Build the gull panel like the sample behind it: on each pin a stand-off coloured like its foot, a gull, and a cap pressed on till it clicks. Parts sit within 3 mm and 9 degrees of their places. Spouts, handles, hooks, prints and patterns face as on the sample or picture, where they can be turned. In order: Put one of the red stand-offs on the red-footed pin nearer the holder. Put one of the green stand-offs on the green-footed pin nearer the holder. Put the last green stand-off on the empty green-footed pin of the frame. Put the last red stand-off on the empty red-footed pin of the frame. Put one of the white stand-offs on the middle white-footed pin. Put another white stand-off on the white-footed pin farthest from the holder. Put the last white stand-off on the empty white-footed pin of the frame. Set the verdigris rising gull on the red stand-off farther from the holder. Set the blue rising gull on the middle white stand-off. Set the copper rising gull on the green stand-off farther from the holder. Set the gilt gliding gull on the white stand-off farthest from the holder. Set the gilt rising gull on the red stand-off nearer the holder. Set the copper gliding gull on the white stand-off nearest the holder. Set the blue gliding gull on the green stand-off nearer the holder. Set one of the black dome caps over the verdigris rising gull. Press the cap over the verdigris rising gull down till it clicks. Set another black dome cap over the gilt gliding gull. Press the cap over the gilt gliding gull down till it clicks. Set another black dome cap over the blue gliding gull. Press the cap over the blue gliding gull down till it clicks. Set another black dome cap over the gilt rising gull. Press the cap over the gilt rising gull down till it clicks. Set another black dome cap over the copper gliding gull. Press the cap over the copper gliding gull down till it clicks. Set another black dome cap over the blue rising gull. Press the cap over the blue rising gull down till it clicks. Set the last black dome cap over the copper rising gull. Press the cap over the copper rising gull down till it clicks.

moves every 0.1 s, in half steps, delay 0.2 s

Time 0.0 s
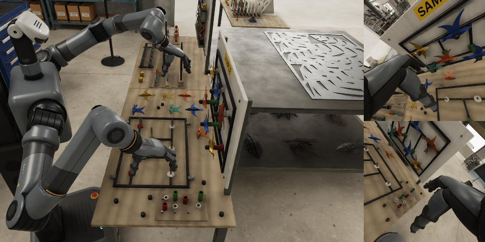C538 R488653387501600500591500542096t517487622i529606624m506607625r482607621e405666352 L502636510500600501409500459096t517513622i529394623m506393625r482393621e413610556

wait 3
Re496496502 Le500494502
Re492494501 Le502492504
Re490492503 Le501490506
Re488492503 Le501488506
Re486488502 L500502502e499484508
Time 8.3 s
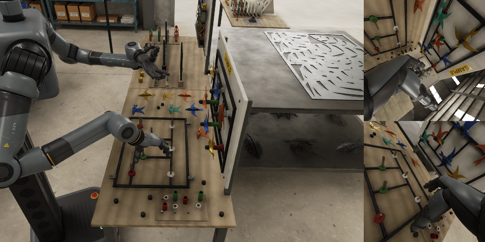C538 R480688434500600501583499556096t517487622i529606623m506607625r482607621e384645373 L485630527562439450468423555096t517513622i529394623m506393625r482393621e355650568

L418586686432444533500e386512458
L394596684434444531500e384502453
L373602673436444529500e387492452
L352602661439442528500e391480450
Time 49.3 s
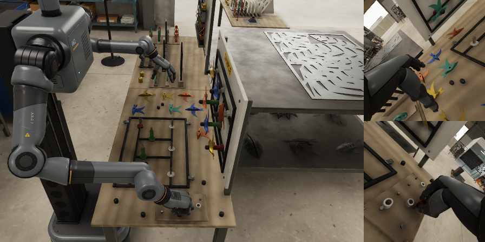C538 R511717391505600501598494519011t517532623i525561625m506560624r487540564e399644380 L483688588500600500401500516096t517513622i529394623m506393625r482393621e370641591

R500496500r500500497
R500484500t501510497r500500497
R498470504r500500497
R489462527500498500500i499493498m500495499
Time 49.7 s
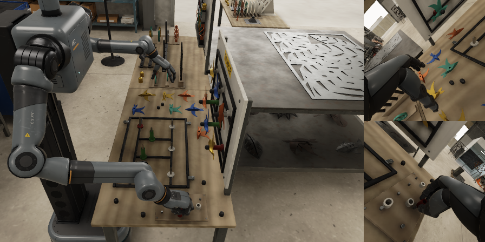C538 R511716391506600501598494519011t517532623i525560625m506560624r487540561e399644379 L484688588500600500401500516096t517513622i529394623m506393625r482393621e370641591

R476462556500496500500t502510497r500501498
R465468581498494500500
R459476596500492500500
R459480602500492500500t502511497r500501499
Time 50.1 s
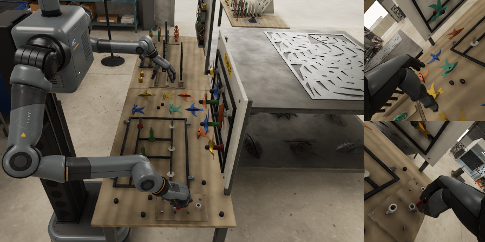C538 R506708401506600501598494521011t517532623i525560625m506559625r487541558e394644380 L483688588500600500401500516096t517513622i529394623m506393625r482393621e370641591

R459482602500492500500
R459482602500492500500
R459482602500492502500r500501499
R459480604500492502500
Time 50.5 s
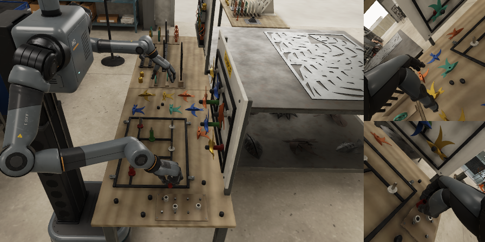C538 R497704424506600501596494527011t517532623i525560625m506559625r487542557e387649386 L483688588500600500401500516096t517513622i529394623m506393625r482393621e370641591

R457480604502492500500
R457482602502492500500
R459482602500492500500
R459480602500492500500
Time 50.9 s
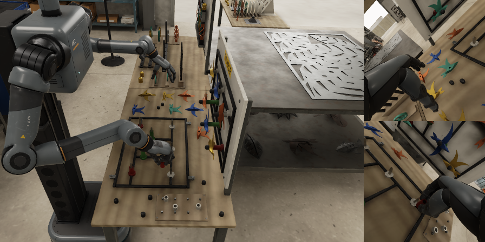C538 R489701443506600502595494532011t517532623i525560625m506559624r486543557e384654394 L484688588500600500401500516096t517513622i529394623m506393625r482393621e370641591

R459480602500492500500
R459482602500492500500
R459482604502490500500
R459484604502490502500
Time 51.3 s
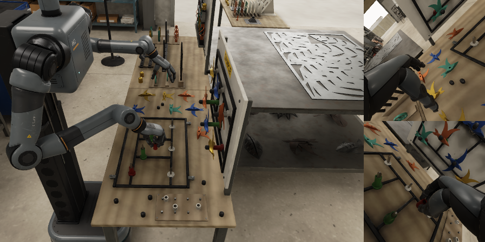C538 R480696465506600501593494537011t517532623i525560625m506559624r486543557e383659404 L483688588500600500401500516096t517513622i529394623m506393625r482393621e370641591

R459488602500492502500
R459496602500492500500
R457506604502492500500e509512551
R457514604502492500500e515512548
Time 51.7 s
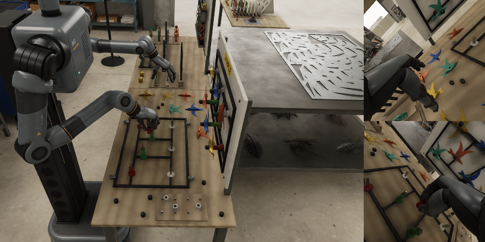C538 R470694490505600502590494544011t517532623i525560625m506559624r486543557e384662416 L483688588500600500401500516096t517513622i529394623m506393625r482393621e370641591

R459518604502492500500e539512532
R461520598500492500500e560510519
R465520587500492500500e549506527
R473516563e521504530
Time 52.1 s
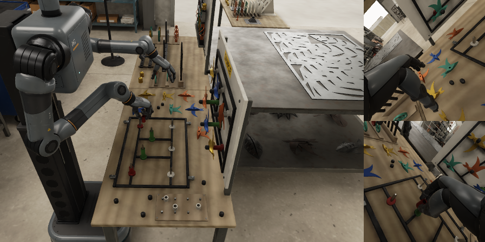C538 R461697513505600502587494549011t517532623i525560625m506559624r486543557e392665424 L483688588500600500401500516096t517513622i529394623m506393625r482393621e370641591

R482510540
R490504517502498500500
R498500504
hold
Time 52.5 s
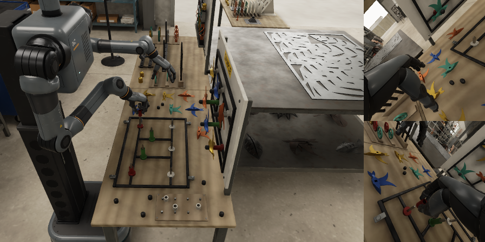C538 R457700522505600502586494551011t517532623i525560625m506559624r486543557e394666429 L483688588500600500401500516096t517513622i529394623m506393625r482393621e370641591

hold
hold
hold
R498508500
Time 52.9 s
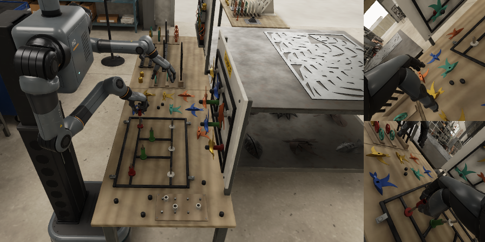C538 R457700522505600503586494551011t517532623i525560625m506559624r486543557e395666429 L484688588500600500401500516096t517513622i529394623m506393625r482393621e370641591

R496516498
R496520498
R498522498
R500528500
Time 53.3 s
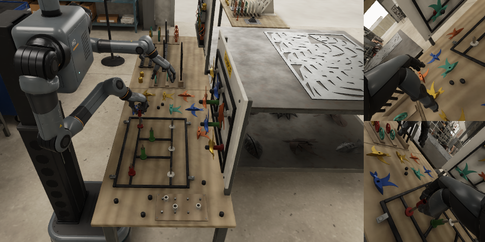C538 R456702522505600503586494551011t517532623i525560625m506559624r486543557e394665428 L483688588500600500401500516096t517513622i529394623m506393625r482393621e370641591

R500536500
R500542500
R500546498t501508498i500495499m500497498
R500540498t500503499i500498499m500499499
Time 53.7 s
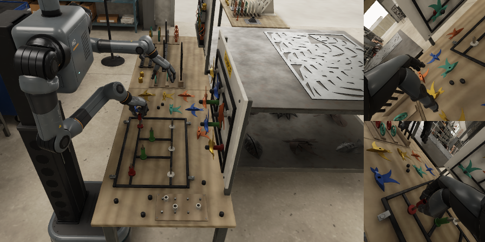C538 R456710522505600503586494551011t517532623i525560625m506559624r486543557e394665428 L483688588500600500401500516096t517513622i529394623m506393625r482393621e370641591

R500532500t500499500i500501500m500501500
R500518500t500499500i500501500m500501500
R500506500t500498500i500502500m500502500
R500502500t500498500i500503500m500503500
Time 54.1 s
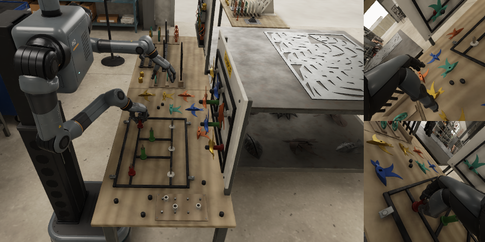C538 R456717522505600503586494551014t517531624i525561625m506560624r486543557e394665428 L483688588500600500401500516096t517513622i529394623m506393625r482393621e370641591

Rt500494500i501506500m500507500r500499502
Rt500496500r500499505
Rr500498506
R500496500r500498506
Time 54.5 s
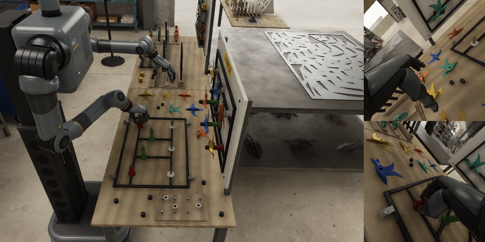C538 R456717522505600503586494551024t517526624i525567625m506566624r487542558e394665428 L483688588500600500401500516096t517513622i529394623m506393625r482393621e370641591

R500484500m500501500r500499505
R500470500r500500504
R500452498
R503444492e504500496
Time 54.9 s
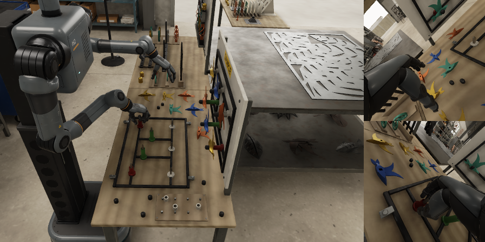C538 R456714522505600503586494551026t517526624i525568625m506568624r487540565e394665428 L483688588500600500401500516096t517513622i529394623m506393625r482393621e370641591

R514452465498504500500e504498478
R525464436498506500500
R533474415500506502500
R536478405500506500500
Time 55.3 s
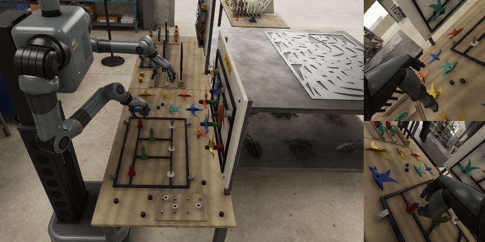C538 R458704517506600502587494550026t517525624i525568625m506568624r487541566e393665423 L483688588500600500401500516096t517513622i529394623m506393625r482393621e370641591

R539480402500508500500
R539482404500508500500
R541488404500508500500e499478438
R541496402498508500500e499476436
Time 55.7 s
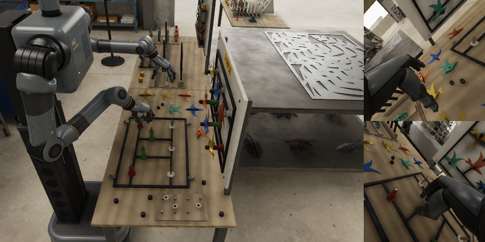C538 R467699495505600503589494545026t517525624i525568625m506568624r487541566e391662410 L483688588500600500401500516096t517513622i529394623m506393625r482393621e370641591

R539502400498508500500
R539506402500508500500
R539508402500508500500
R539506402500508500500
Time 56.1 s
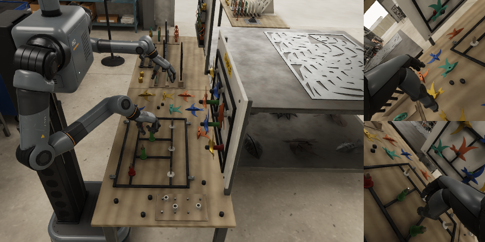C538 R476699473505600502592494539026t517525624i525568625m506568624r487541566e390656397 L484688588500600500401500516096t517513622i529394623m506393625r482393621e370641591

R539508402498508500500
R539508404498508500500e503464452
R539508402500508500500
R541508402500508500500
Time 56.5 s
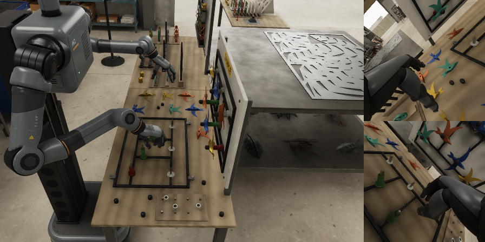C538 R484701452505600502594495534026t517525624i525568625m506568624r487541566e390649386 L483688588500600500401500516096t517513622i529394623m506393625r482393621e370641591

R539512402500508500500
R539516404500508500500
R538520406500508500500
R538526406498508498500
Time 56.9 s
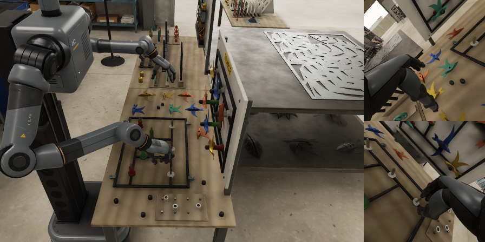C538 R492702434505600502595495529026t517525624i525568625m506568624r487541566e391641378 L483688588500600500401500516096t517513622i529394623m506393625r482393621e370641591

R536532405498508498500
R536534409500508500500
R535534413500508500500
R530532423500506500500
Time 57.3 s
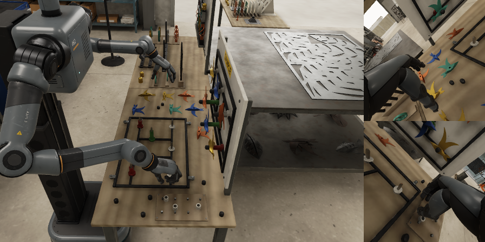C538 R501709411505600502597495523026t517525624i525568625m506568624r487541566e394637374 L483688588500600500401500516096t517513622i529394623m506393625r482393621e370641591

R522522444500504500500
R514514465498504500500
R505506487
hold
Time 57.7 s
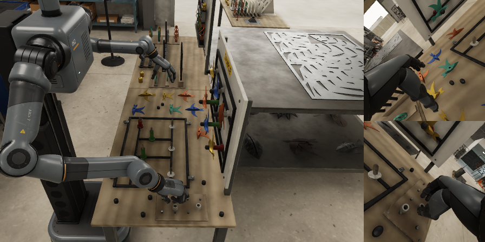C538 R506714398505600502598495520026t517525624i525568625m506568624r487541566e399635372 L484688588500600500401500516096t517513622i529394623m506393625r482393621e370641591

R500498500
hold
hold
R502508500
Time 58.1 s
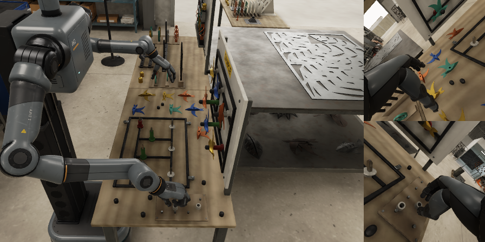C538 R506715397505600501598495519026t517525624i525568625m506568624r487541566e399636373 L483688588500600500401500516096t517513622i529394623m506393625r482393621e370641591

R502516502
R502520502
R500522502500500498500
R500518502
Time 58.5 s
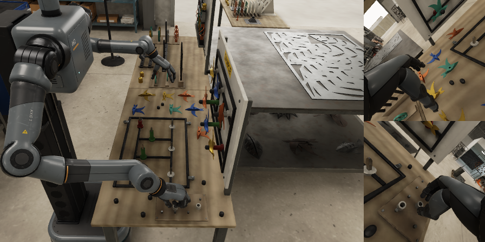C538 R507717398505600501598495519026t517525624i525568625m506568624r487541566e399637374 L483688588500600500401500516096t517513622i529394623m506393625r482393621e370641591

R498514500t500503500i500496500m500498500
R500506500t500505500i499494500m500495500
R500504500i499494500
Rt500504500i499494499m500495500
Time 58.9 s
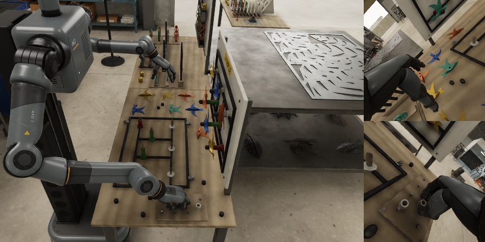C538 R506720398506600501598494519021t517528624i525565625m506566624r487541566e399639375 L483688588500600500401500516096t517513622i529394623m506393625r482393621e370641591

Rt500504500i499494499m500495500
Rt500504500i499494500m500495500
Rt501500500i500498500m500495500
Rt501503499m500499499
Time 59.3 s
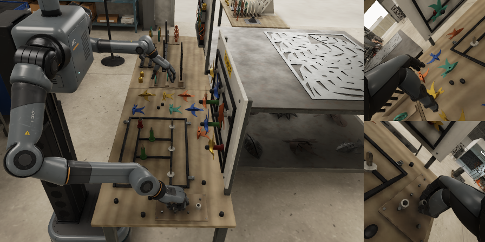C538 R507720398506600501598494519012t516531624i524558625m506560625r487541566e400639375 L483688588500600500401500516096t517513622i529394623m506393625r482393621e370641591

Rt501507498i500498499m500498499r500500499
Rt501512497i500497498m500497498r500500497
Ri500496498
Rt500511497i500495498m500495498r500500497
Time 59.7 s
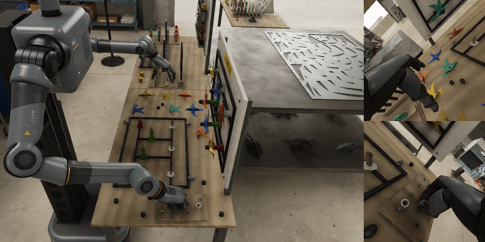C538 R507720398506600501598494519011t517532623i525558625m506560625r487541565e400639375 L483688588500600500401500516096t517513622i529394623m506393625r482393621e370641591

Rr500500497
R500498500
R500484500r500500497
R499468506
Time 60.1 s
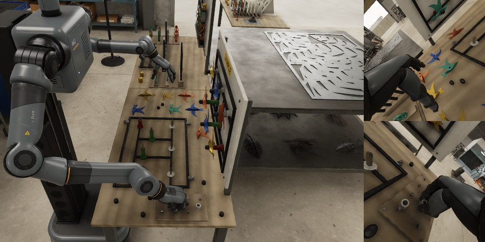C538 R506720398506600501598494519010t516533623i525558624m506560625r487541561e399639375 L483688588500600500401500516096t517513622i529394623m506393625r482393621e370641591

R498458534500498500500r500500497
R495452564500496500500e496496498
R493450588500494500500e500504504
R492452598500494500500r500501498e503516512
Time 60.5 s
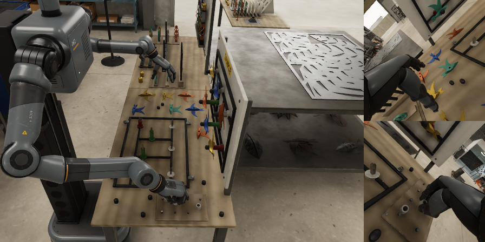C538 R506711407506600501598494521010t516533623i525558624m506560625r487541558e398638374 L483688588500600500401500516096t517513622i529394623m506393625r482393621e370641591

R493464606500494502500e508530523
R492476610500492502500
R492488612502492500500t502510498r500502499
R490496614502492500500
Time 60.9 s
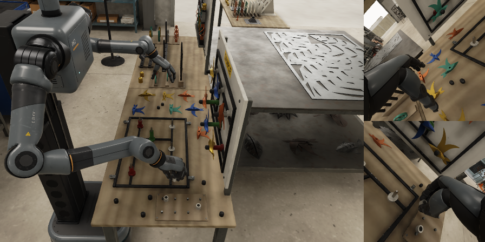C538 R504704430505600501596494526010t516533623i525558624m506560625r487542557e400643379 L483688588500600500401500516096t517513622i529394623m506393625r482393621e370641591

R490500614500492500500
R490500612500492500500
R492504612502494500500
R492508612502494500500
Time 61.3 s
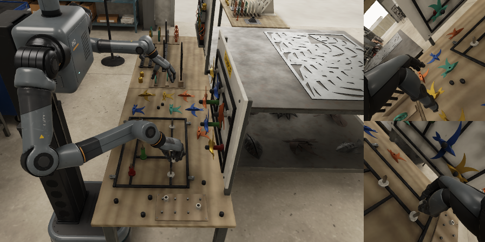C538 R502704451505600501595494531010t517533624i525558624m506560625r486543556e404652390 L483688588500600500401500516096t517513622i529394623m506393625r482393621e370641591

R490510608500494500500
R492510598500494500500
R494508572500496500500
R495506544500496500500
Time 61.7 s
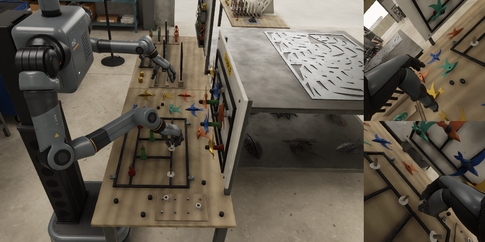C538 R500706477505600502594495535010t517533624i525558624m506560625r486543556e410659403 L483688588500600500401500516096t517513622i529394623m506393625r482393621e370641591

R498502518
R500502504
hold
hold
